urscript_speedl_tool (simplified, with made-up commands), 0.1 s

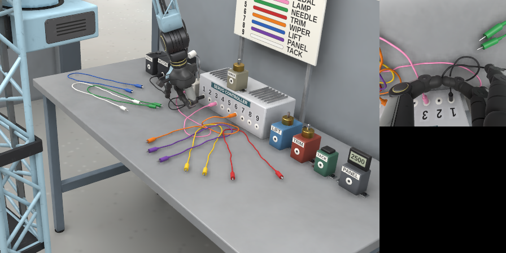R 26 826 1825, 20 96 21, -50 -8 86, 0, tips 0 -13 158, 30 103 172, 0 8 161, -30 103 172. Camera 866, 2 45 89, 100 -4 0

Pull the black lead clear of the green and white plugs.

speedl(in_tool([0.000, 0.000, 0.000, 0.00, 0.00, 0.00]), a=5)
rq_move(236)
set_thumb([0.000, -0.022, 0.009])
set_index([0.000, 0.030, -0.028])
set_middle([0.000, 0.033, 0.008])
set_ring([0.000, 0.034, -0.028])
